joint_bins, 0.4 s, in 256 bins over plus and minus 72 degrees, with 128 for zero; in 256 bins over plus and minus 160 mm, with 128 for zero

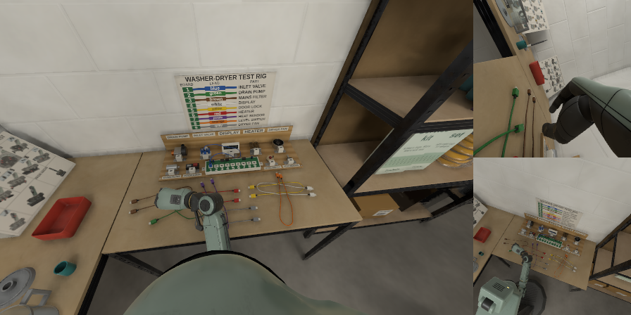R joints 3 -4 128 56 -75 -82, 537 168 913, 65 30 -70, 7 90 44, 14, tips 20 33 148, 21 80 150, 8 52 89, -13 49 80. Torso joints 565. Base. Head -17 46. Camera 107 -23 1547, 67 -20 -72, -29 -96 0

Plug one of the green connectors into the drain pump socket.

130 144 116 135 91 87 31 128 128 128 128 128 128 128 128 128 128 128 128 128 128 128 128 128 128
